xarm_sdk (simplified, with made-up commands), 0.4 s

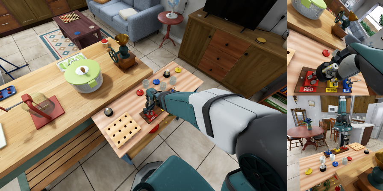R 243 473 193, 2 4 -100, 39 92 4, 8, tips 16 33 124, 24 57 125, 6 56 125. Base. Head 50 57. Camera -15 226 805, 35 42 -84, 77 -64 0
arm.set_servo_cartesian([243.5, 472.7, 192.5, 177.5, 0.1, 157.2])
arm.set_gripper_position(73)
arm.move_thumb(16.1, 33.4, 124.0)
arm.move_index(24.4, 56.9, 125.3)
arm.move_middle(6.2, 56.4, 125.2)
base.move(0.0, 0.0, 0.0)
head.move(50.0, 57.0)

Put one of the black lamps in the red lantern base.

arm.set_servo_cartesian([244.2, 473.4, 171.2, 177.6, -0.1, 156.8])
arm.set_gripper_position(0)
arm.move_thumb(16.1, 45.0, 120.9)
arm.move_index(23.1, 51.9, 123.7)
arm.move_middle(5.7, 51.0, 122.9)
